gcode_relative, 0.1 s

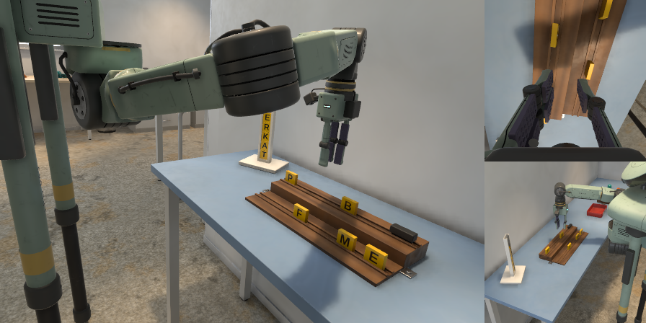R 696 -97 923, 0 0 -100, -92 -39 -1, 32. Base. Camera 248 -659 1127, 36 88 -32, 93 -36 6

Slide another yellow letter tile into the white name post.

G91 G1 X-1.4 Y-21.7 Z-9.6 A-0.3 B0.3 C-1.4 S32.5
